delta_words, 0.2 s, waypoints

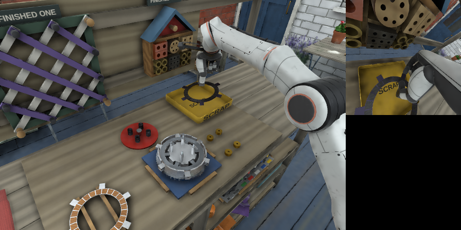R 142 494 859, 1 100 -5, 10 5 99, 16, tips 24 40 156, 25 89 156, 9 64 89, -14 61 80, -31 59 73. Base. Camera 614, 2 63 78, 100 -3 0

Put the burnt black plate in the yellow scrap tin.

R right 4 down 27 away 44 tipaway 1 ccw 3 tipleft 1 close 15t501514494i501491497m500499501r500500500l501500500 B500500500
